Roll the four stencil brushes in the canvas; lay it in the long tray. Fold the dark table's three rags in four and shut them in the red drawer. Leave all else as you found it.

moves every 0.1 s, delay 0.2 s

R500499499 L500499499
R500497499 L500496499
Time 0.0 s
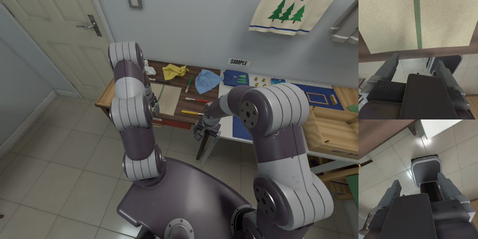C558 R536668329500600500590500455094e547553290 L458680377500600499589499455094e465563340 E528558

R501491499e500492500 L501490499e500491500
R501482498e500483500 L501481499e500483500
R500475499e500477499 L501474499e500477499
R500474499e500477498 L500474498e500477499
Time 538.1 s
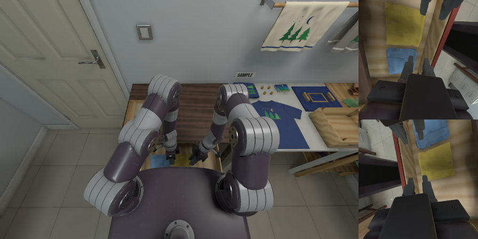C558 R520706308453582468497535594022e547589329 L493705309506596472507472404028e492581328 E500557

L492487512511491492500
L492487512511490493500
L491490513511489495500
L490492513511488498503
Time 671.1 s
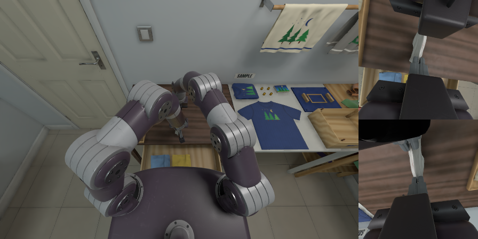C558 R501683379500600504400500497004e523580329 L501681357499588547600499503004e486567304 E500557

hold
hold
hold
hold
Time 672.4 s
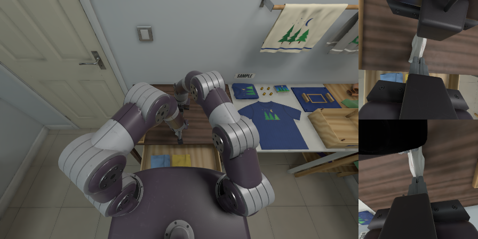C558 R505682376500600504400500508004e525576327 L503681354504588547600499492004e485567302 E500557

R516498484499514500500 L506497488500514500500
R516497484499514500500 L506498488500514500500
R516497484500513500500 L506498488500514500500
R516498483500513499500 L506497488500514500500
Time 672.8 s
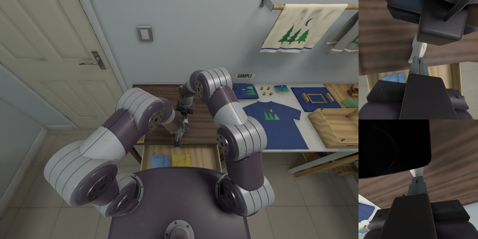C558 R511682370501600503404500528004e528571325 L506680350513588545596500473004e481567297 E500557

R515498484499513499500 L506497489500514500500
R512498487500512500500 L505497490500511499500
R510498489500510500500 L504498491500509500500
R509499490500508500500 L503498492500508500500
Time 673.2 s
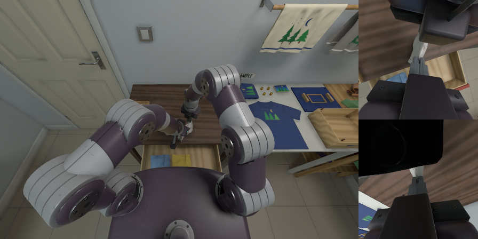C558 R518681364502600503411500546004e531567323 L508679346522588542589500454004e476569290 E500557

R511499489500509500500 L504498492499510500500
R513499486500511500500 L506498490500512499500
R515498485500513500500e508495493 L507499489500513499500e499498500
R516499483499514500500e508494495 L507498487501514499500e501495502
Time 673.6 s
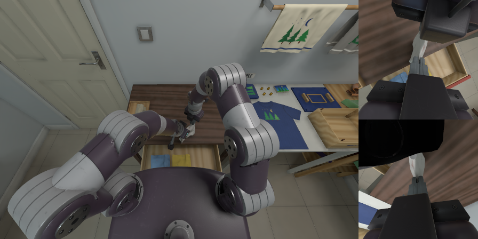C558 R522681360502600503417500556004e534565321 L510679343526588539583500445004e473572285 E500557

R516500483500514500500e507493498 L509498489501515499500e503496504
R516505481500514500500e508497497 L511505490500515500500e503503505
R516503482500514500500e508497496 L511503491500514500500e504501506
R516503481499514499500 L511504490500514500500
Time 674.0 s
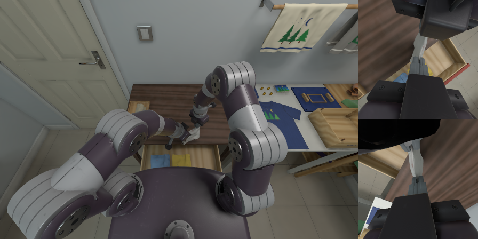C558 R529681353502600502431500572004e537562319 L513679339535588532570499428004e473571285 E500557

R515503482500513499500 L511503491500514500500
R516504481500513500500 L512503491500514499500
R516504482500514500500 L512503491500514499500
R516504482500514500500 L511504491500514500500
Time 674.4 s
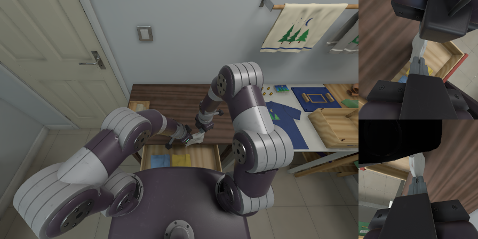C558 R536682346503600502446500584004e541561317 L518681335540588524554499416004e474572288 E500557

R515503482500514500500 L511504491501514500500
R515504481500514500500 L511504490500514500500
R515504481500513499500 L511503491500514499500
R515504482500513499500 L510504491500513500500
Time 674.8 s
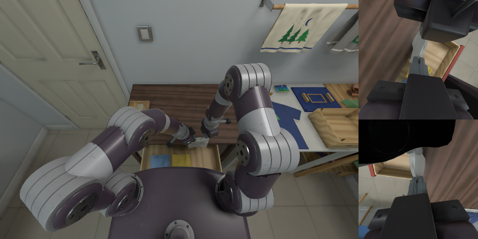C558 R543684339502600502464499593004e545560316 L523683332544588516536499407004e476574289 E500557

R513506485499512500500 L509507493500512500500
R510510488499510500500 L507510495500510500500
R507515491500508499500 L504515496500508499500e513504518
R504518495501506499500 L501518498501505499500e512507519
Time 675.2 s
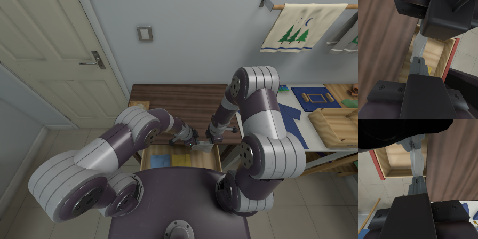C558 R549686333503600501480499598004e549561315 L527684329547588508520498402004e479577292 E500557

R502520497501504500500 L499521500501504500500
R500522498500503500500 L499523500500503500500
R500521498500503500500 L499522501500503500500
R500521498500503500500 L498521501500503500500
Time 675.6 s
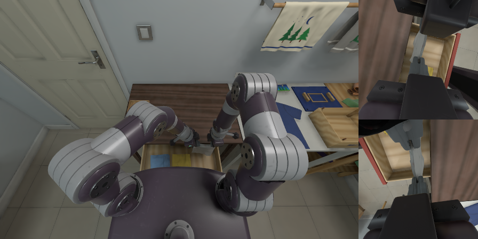C558 R551693330503600501491500600004e550567315 L529691328548588503509498400004e482579298 E500557

R500517499 L498517500
R499512499500502499500 L498513500501501500500
R500507499 L498508500e503505506
R500502499e500504499 Le503501504
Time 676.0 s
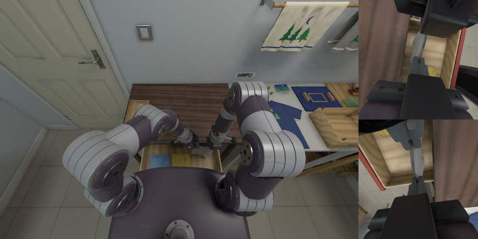C558 R551701329502600500495500600004e550575316 L529699329548588500504498400004e484587301 E500557

R500500499
hold
hold
hold
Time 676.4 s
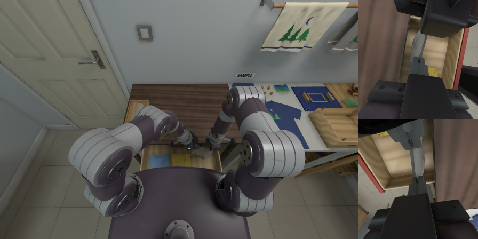C558 R551704329503600500496500600004e550578316 L529702329548588500504499400004e485589303 E500557

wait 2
R500501501 L499501501
R500503504 L499504503
R499506507 L499507506
R499508508 L500508508
R499509508 L500510508
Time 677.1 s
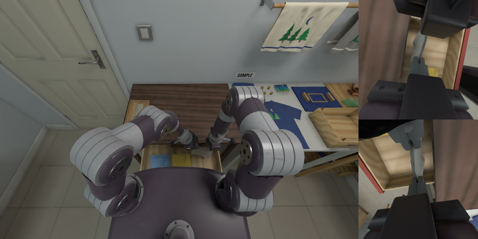C558 R551705330503600500496500600004e550579317 L529703330548588500504498400004e485590304 E500557

R500510506 L500511506
R500511502 L500511502
R499512498 L500511498500500500500
R499511494500500500500 L500511494499500500500
